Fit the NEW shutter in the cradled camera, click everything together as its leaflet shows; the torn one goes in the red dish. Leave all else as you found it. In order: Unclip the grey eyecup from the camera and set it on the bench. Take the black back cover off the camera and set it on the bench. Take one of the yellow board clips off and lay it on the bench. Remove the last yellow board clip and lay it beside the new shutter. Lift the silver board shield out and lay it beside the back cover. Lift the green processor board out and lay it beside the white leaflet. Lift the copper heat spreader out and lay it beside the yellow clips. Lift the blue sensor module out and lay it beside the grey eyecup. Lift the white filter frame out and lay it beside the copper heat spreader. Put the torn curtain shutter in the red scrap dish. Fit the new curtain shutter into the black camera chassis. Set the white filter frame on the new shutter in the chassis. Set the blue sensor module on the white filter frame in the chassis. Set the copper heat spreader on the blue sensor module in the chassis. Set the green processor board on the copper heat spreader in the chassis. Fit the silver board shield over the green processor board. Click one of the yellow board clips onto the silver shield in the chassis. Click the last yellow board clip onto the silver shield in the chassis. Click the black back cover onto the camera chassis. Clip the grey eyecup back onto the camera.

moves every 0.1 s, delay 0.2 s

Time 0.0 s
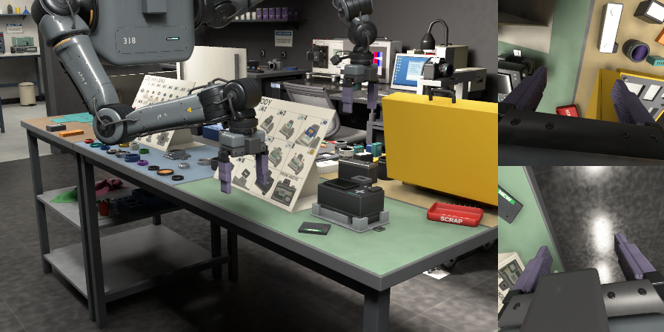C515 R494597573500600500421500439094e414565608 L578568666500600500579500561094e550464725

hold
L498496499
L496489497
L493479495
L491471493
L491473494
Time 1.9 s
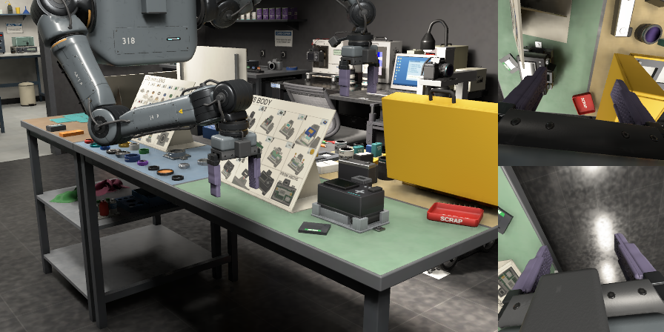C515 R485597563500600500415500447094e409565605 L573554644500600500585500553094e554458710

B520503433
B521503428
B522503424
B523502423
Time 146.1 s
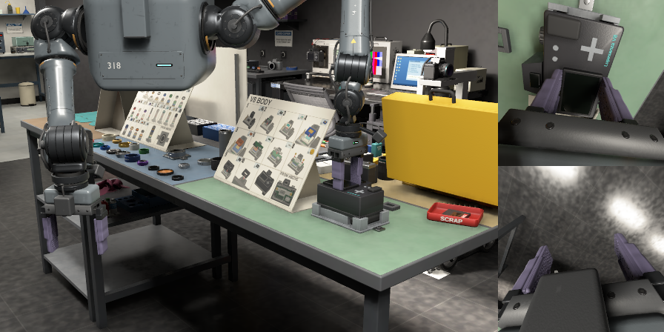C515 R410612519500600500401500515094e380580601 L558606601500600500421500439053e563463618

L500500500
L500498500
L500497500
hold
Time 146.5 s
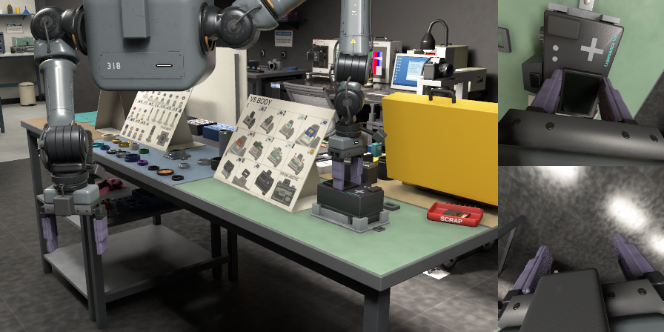C515 R410612519500600500401500515094e380580601 L558606601500600500421500439053e563463618

hold
L500498500
L500500500500500500511
hold
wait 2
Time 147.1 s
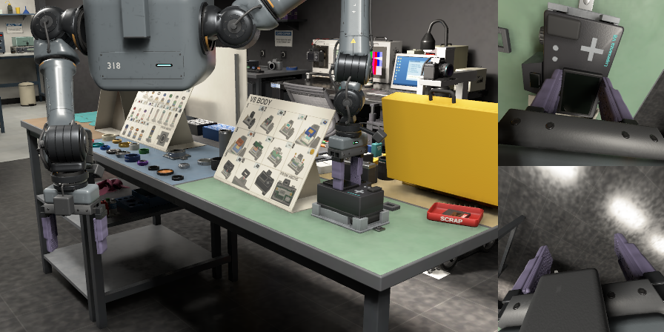C515 R410612519500600500401500515094e380580601 L558606601500600500421500439053e563463618

hold
hold
L500499500
L501494500
L503487502500500500496
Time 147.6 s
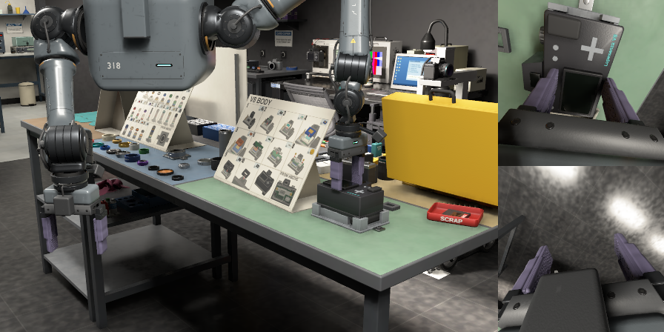C515 R410612519500600500401500515094e380580601 L558606601500600500420500439064e563463619

L511482508
L522481515500500500485
L533487522
L540496527500500500484
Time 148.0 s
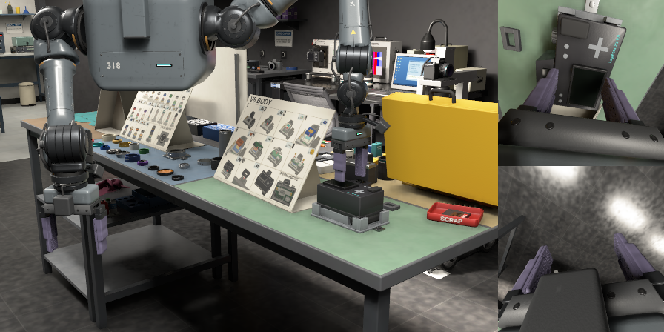C515 R410612519500600500401500515094e380580601 L564599604500600500420500439064e558455621

L541506529
L540515528
L535525524
L529533520
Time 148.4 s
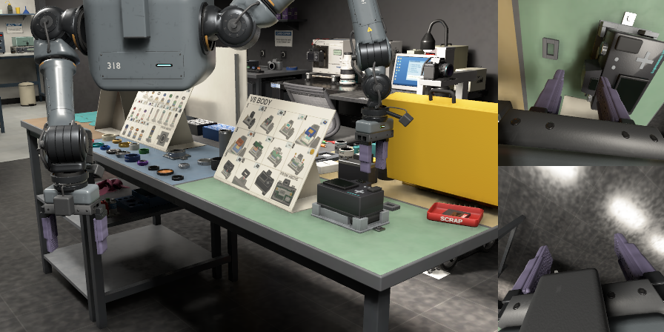C515 R410612519500600500401500515094e380580601 L582601616500600500420500439048e560458624

L520538514
L512537508
L506528504
L502518501
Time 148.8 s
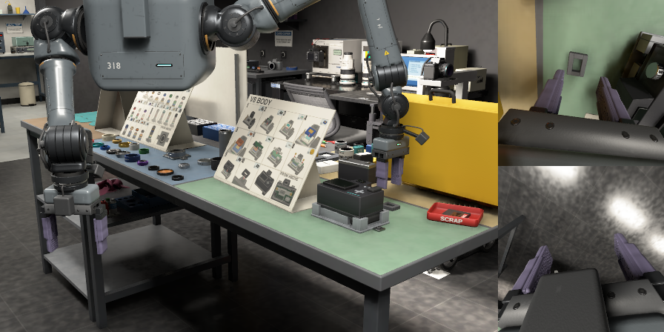C515 R410612519500600500401500515094e380580601 L591616622499600500420500439048e569474622

L501510500
L500505500
hold
hold
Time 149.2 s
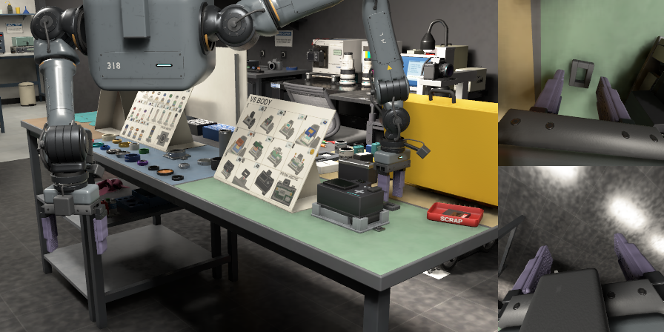C515 R410612519500600500401500515094e380580601 L592622622500600500420500439048e571479621

hold
L500506499
L500513499
L499514500
L500512500500500500460
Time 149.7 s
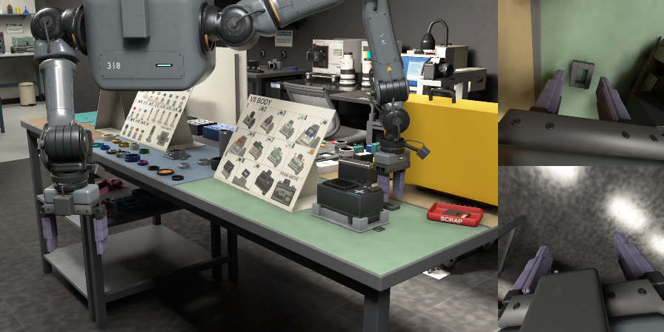C515 R410612519500600500401500515094e380580601 L592625622500600500420500439048e572481621

L500507500500500500460
L500503500500500500460
hold
hold
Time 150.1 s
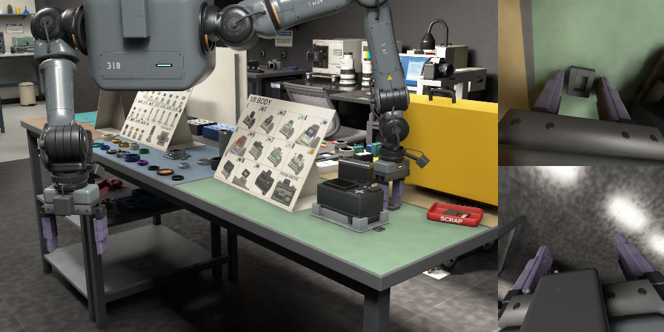C515 R410612519500600500401500515094e380580601 L592628622500600500420500440048e573484620

L500500501500500500460
hold
hold
hold
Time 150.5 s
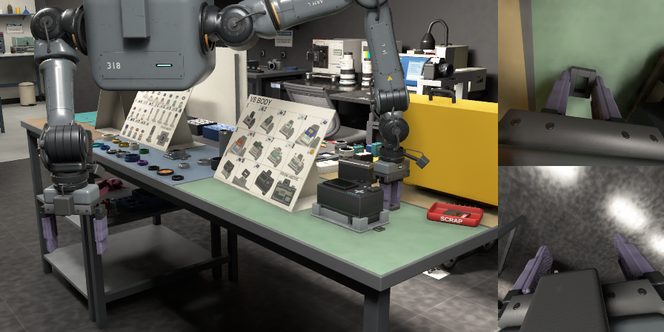C515 R410612519500600500401500515094e380580601 L592628622500600500420500440033e573485620

hold
L500493500
L500485499
L498473498
L494462497
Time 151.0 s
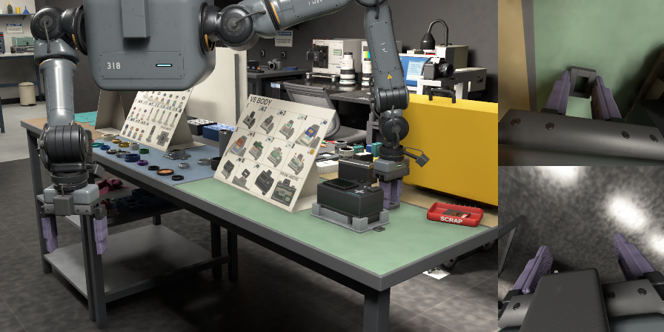C515 R410612519500600500401500515094e380580601 L592625622500600500420500439033e572482621

L488457494
L481458491
L472465487
L465473484
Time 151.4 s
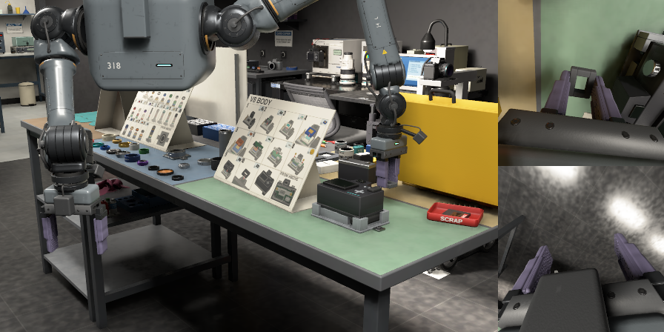C515 R410612519500600500401500515094e380580601 L587607620500600500420500440033e564464623

L465486484
L470498486
L481506491
L491509495
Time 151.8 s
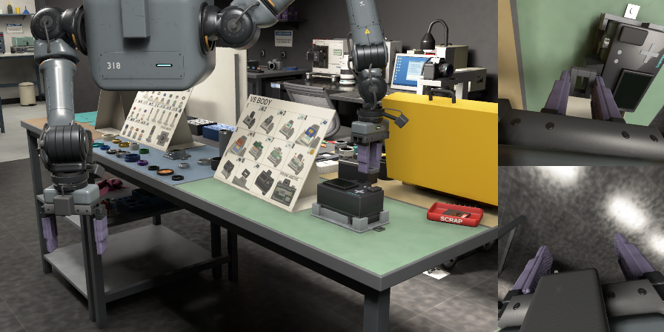C515 R410612519500600500401500515094e380580601 L572600614500600500420500439033e559456622

L497508498
L499505499
L500502500
hold
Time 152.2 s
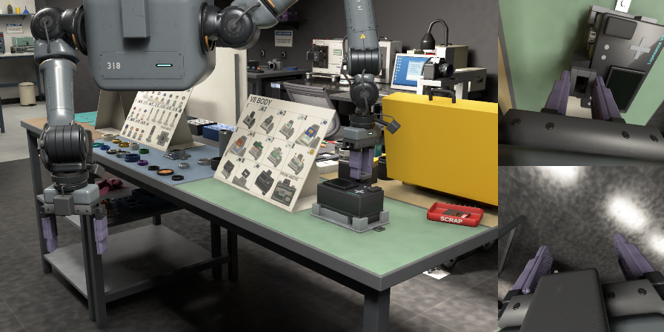C515 R410612519500600500401500515094e380580601 L569603612500600500420500439033e561459622

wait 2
L500503500
L500507499
L500508499
L500507500
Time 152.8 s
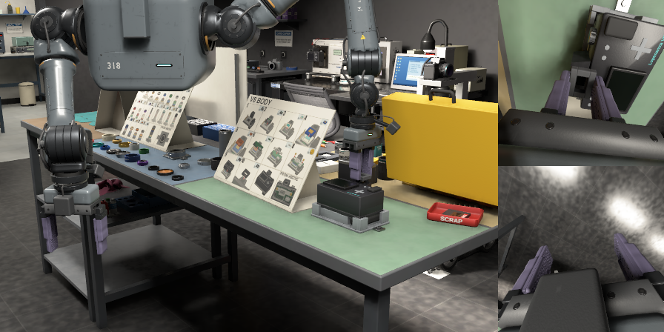C515 R410612519500600500401500515094e380580601 L570605612500600500420500439033e562460621

L500507500
L500509500
L500509500
hold
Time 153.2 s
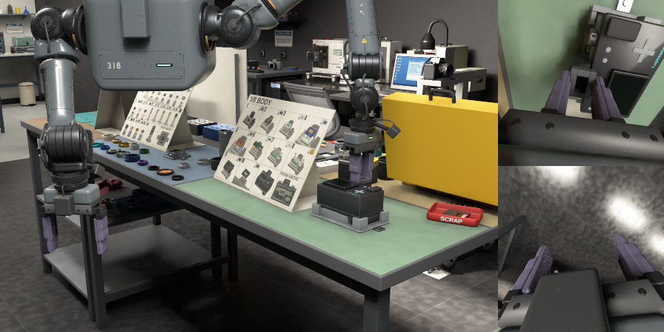C515 R410612519500600500401500515094e380580601 L570606612500600500420500439033e562461621

L500506500
L500503500
L500500500
L500498500
hold
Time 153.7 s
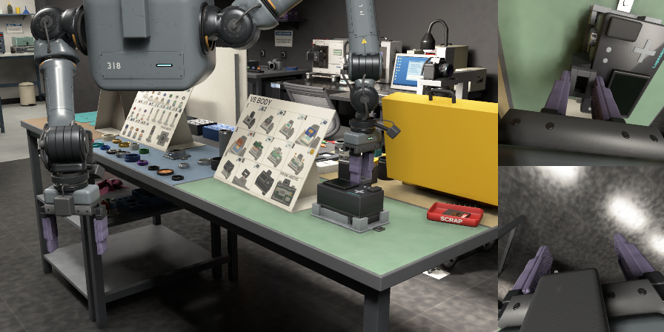C515 R410612519500600500401500515094e380580601 L570606612500600500420500439033e562461621

hold
hold
L500500500500500500511
hold
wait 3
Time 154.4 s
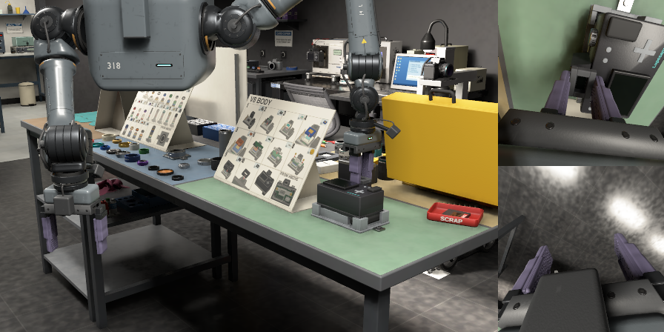C515 R410612519500600500401500515094e380580601 L570606612500600500420500439033e562461621

hold
L500499500
L500494500
L500486500500500500525
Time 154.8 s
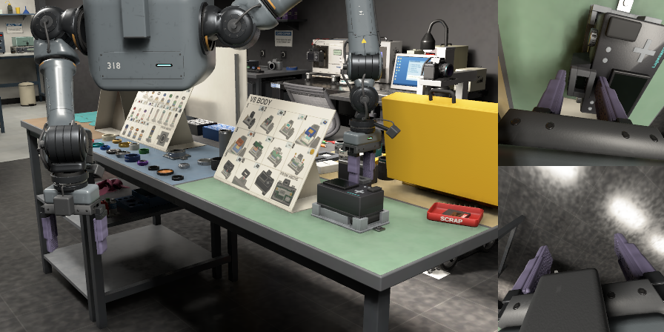C515 R410612519500600500401500515094e380580601 L570606612500600500420500439044e562461621

L501473500
L500463500500500500522
L500462500
L500467500
